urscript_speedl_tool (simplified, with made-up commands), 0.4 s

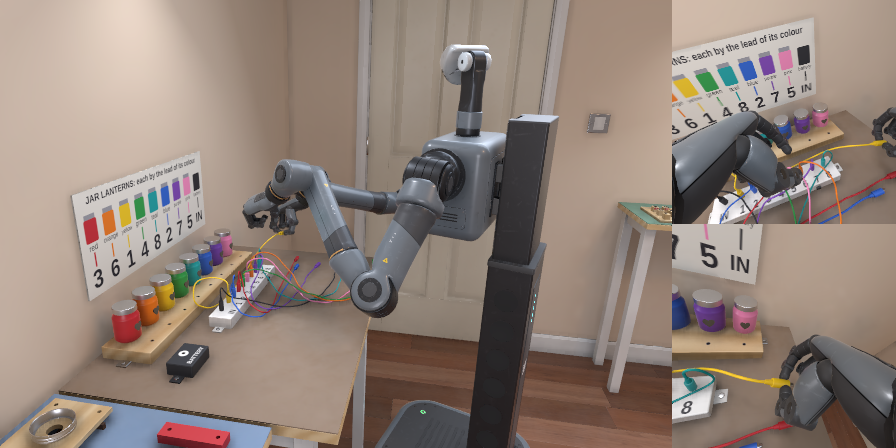R -169 522 1466, -14 96 -25, -72 8 69, 0, tips 16 35 107, 25 56 109, 6 45 64, -14 42 56. L -195 415 1240, 5 91 41, 99 2 -16, 9, tips 24 -26 124, 25 -67 125, 6 -35 75, -12 -33 68. Base. Camera 617, 0 31 95, 100 -1 0

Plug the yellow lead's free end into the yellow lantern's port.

right: speedl(in_tool([-0.010, -0.139, -0.018, 0.16, 0.61, 0.22]), a=5)
right: rq_move(254)
right: set_thumb([0.000, 0.000, 0.000])
right: set_index([0.000, 0.000, 0.000])
right: set_middle([0.000, 0.000, 0.000])
right: set_ring([0.000, 0.000, 0.000])
left: speedl(in_tool([0.167, 0.050, 0.106, -0.20, 0.50, 0.44]), a=5)
left: rq_move(232)
left: set_thumb([0.000, 0.000, 0.000])
left: set_index([0.000, 0.000, 0.000])
left: set_middle([0.000, 0.000, 0.000])
left: set_ring([0.000, 0.000, 0.000])
set_base([0.000, 0.000, 0.000])
